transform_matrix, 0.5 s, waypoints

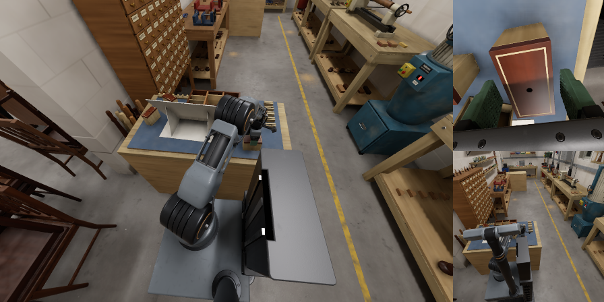R -169 -500 866, 0 0 -100, -4 100 0, 75. Base. Head -86 54. Camera -55 93 1549, 4 -58 -81, -100 -7 0
matrix: -0.999 -0.044 0.003 -0.169 -0.044 0.999 0.000 -0.500 -0.003 -0.001 -1.000 0.866; gripper: 0.075
base: 0.000 0.000 0.000
head: -1.498 0.950

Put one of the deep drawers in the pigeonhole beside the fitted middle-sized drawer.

matrix: -0.999 -0.044 0.003 -0.169 -0.044 0.999 -0.001 -0.499 -0.002 -0.001 -1.000 0.865; gripper: 0.035
